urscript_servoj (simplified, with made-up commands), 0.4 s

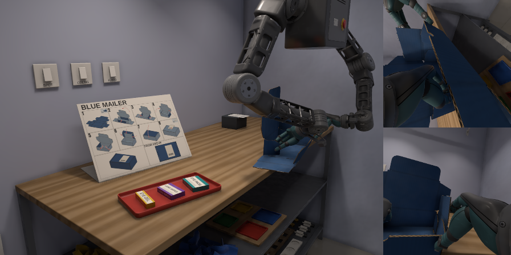R joints -33 39 -80 92 -112 -91 153, 28 -126 865, 68 33 -66, 73 -28 62, 84, tips 15 -1 126, 20 94 127, 4 101 126, -12 101 122. L joints 15 32 -125 106 -60 -87 43, 90 88 812, 70 33 -64, -35 93 9, 0, tips 14 -39 123, 17 -52 125, 5 -50 123, -12 -46 120. Torso joints 508. Base. Camera -395 1251 1194, 62 -75 -23, -77 -64 -2
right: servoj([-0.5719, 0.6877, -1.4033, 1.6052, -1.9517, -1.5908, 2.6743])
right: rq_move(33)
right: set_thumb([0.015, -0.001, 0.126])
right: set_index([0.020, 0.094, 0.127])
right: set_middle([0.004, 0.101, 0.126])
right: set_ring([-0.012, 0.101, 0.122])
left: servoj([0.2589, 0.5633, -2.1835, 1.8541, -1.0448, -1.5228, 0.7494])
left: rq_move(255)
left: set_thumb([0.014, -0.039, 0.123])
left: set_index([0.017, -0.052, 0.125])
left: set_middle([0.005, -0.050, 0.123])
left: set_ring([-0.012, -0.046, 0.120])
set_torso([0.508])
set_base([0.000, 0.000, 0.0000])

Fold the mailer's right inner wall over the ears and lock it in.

right: servoj([-0.5936, 0.6785, -1.3593, 1.7971, -1.8024, -1.4466, 2.3712])
right: rq_move(66)
right: set_thumb([0.015, 0.006, 0.127])
right: set_index([0.021, 0.093, 0.127])
right: set_middle([0.004, 0.097, 0.126])
right: set_ring([-0.012, 0.096, 0.122])
left: servoj([0.2594, 0.5622, -2.1790, 1.8330, -1.0415, -1.5089, 0.7684])
left: set_thumb([0.018, -0.065, 0.112])
left: set_index([0.020, -0.037, 0.118])
left: set_middle([0.005, -0.045, 0.121])
left: set_ring([-0.011, -0.046, 0.120])
